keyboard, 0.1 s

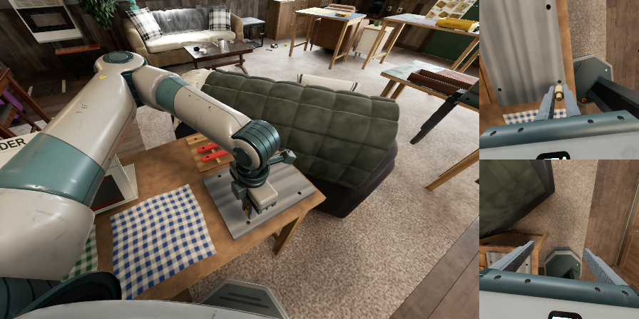R 494 306 281, 0 100 0, 44 0 -90, 128. L 27 472 226, 0 100 0, 50 0 -86, 20. Base. Head 9 48. Camera 1383, 0 75 67, 100 0 0

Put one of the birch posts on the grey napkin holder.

L> f13 x20
